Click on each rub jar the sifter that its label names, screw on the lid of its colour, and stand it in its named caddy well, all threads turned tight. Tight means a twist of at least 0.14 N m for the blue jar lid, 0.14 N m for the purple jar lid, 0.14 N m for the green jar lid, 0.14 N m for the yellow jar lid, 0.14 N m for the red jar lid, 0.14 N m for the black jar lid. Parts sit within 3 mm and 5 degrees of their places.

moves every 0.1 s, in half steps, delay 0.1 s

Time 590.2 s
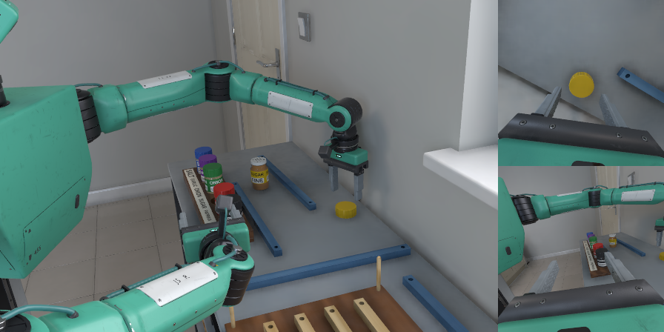C523 R470610460479500598598500521084e434581332 L550647542500600500437500577070e471574586

hold
hold
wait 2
L497496501
L496496502
hold
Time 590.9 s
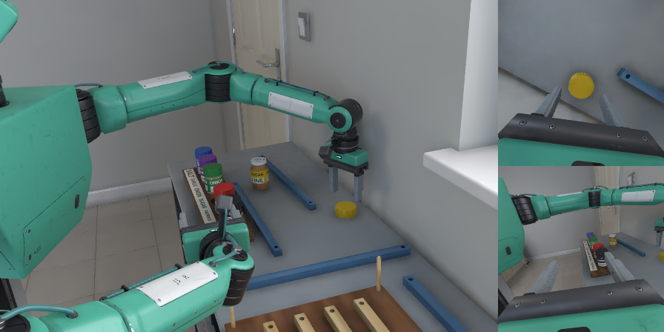C523 R470610459479500598598500521084e434581332 L550647542500600500437500577070e471575586

hold
hold
L498506499
L498518499
L496534499
L496544499e507518490
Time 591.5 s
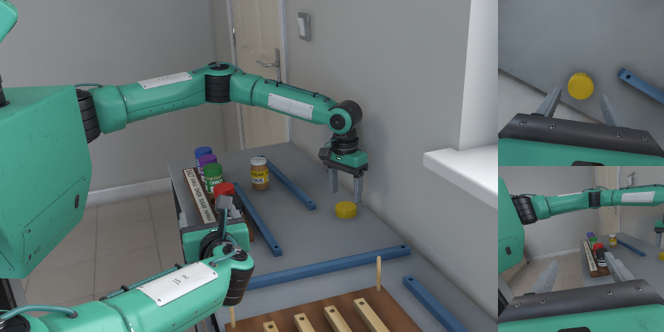C523 R470610459479500598598500521084e434581332 L550649542500600500437500577070e471576586

L497538501e508516488
L498526499e508510488
L498516499e502510494
L498510499e506510492
Le505506493
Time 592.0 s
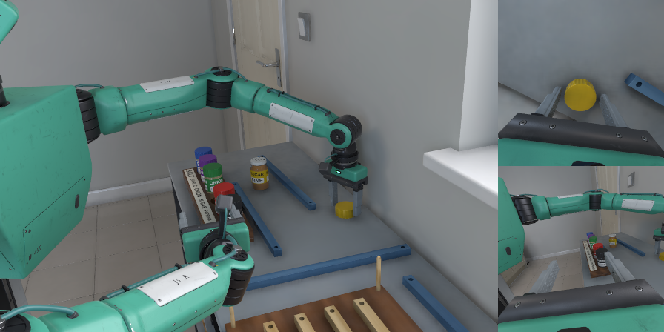C523 R470610459479500598598500521084e434581332 L550658542500600500437500577070e471579585

hold
hold
L498496499498500499460
L498498499498500499460
L497500501500500500460
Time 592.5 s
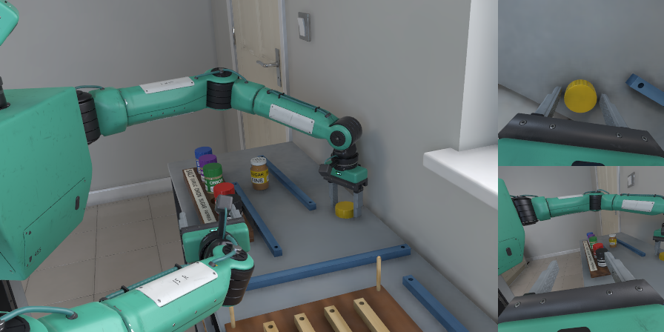C523 R470610459479500598598500521084e434581332 L550659542500600500437500577066e471579585

L497500501500500500490
L497500501500500500490
L498500499500500500490
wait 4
L489486509500494500500
L476466520500486500500
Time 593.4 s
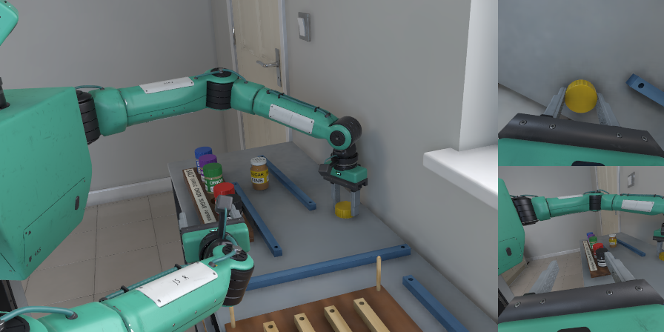C523 R470610459479500598598500521084e434581332 L550659542500600500437500577052e471580585

L456436540500472500500
L437414556500458500500
L419402575500446500500e423456583
L408402587500438500500
L403420591500434500500
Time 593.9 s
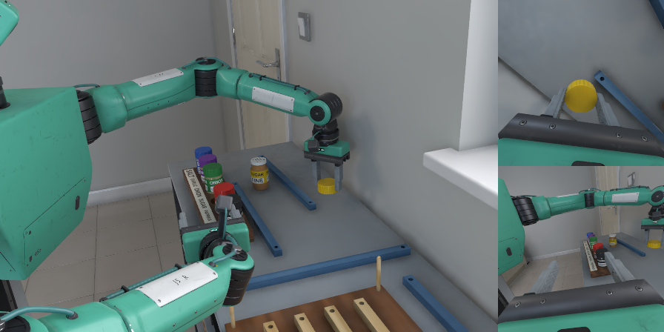C523 R470610460479500598598500521084e434581332 L537642554501600500417501556052e459572600

L402442593499432502500
L402468593499432502500
L403486591499432502500
L401496590502434501500
L403496588502436501500
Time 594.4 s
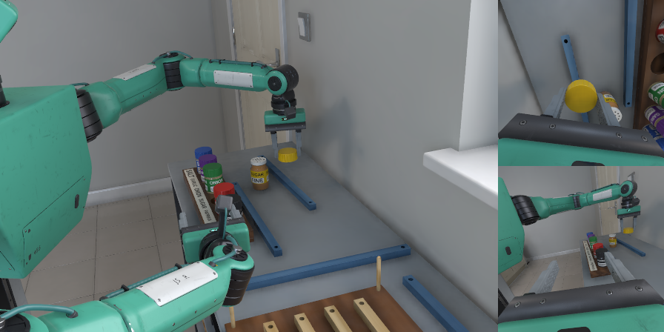C523 R470610460479500598598500521084e434581332 L512630577501600500400501498052e430572620

L414496579500442500500
L427498567500450500500
L449500545500466500500
L469498527500478500500
L485496511
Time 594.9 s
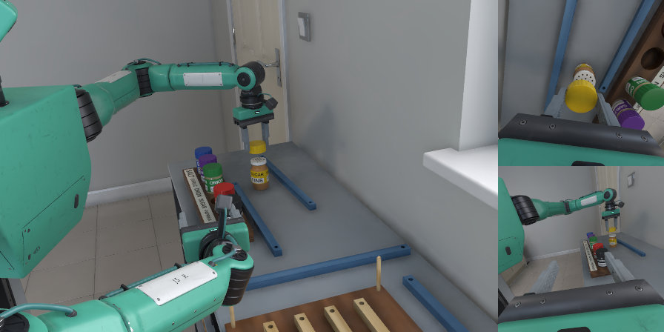C523 R470610460479500598598500521084e434581332 L492630596501600500412501453052e406577628

hold
hold
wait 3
L499498497
hold
hold
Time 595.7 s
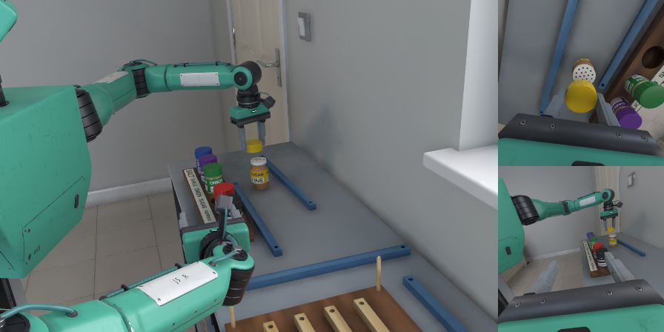C523 R470610460479500598598500521084e434581332 L490630598500600500414500449052e404578629

hold
L502502489
L506506480
L512514472
L513518470
L508514478
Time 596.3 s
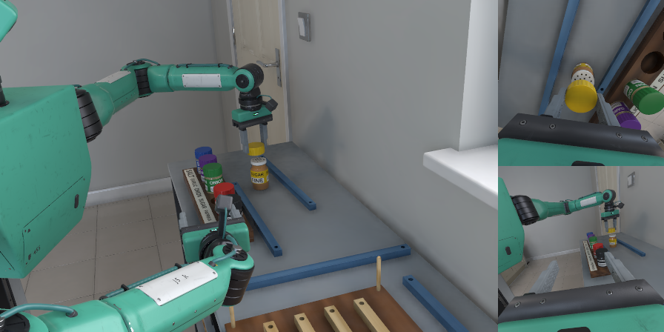C523 R470610460479500598598500521084e434581332 L492632595500600500414500449052e406577628

L502508489500498500500
L498508496500488500500
L498510499500476500500
L498512499500468500500
L498512499500468500500
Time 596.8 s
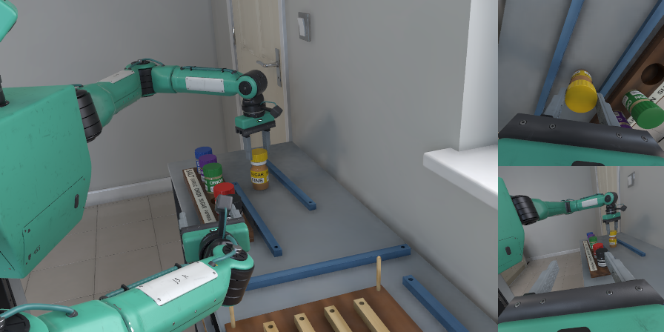C523 R470610460479500598598500521084e434581332 L494635592500600500419500442052e409577628

L498506499500478500500
hold
hold
hold
L497506498
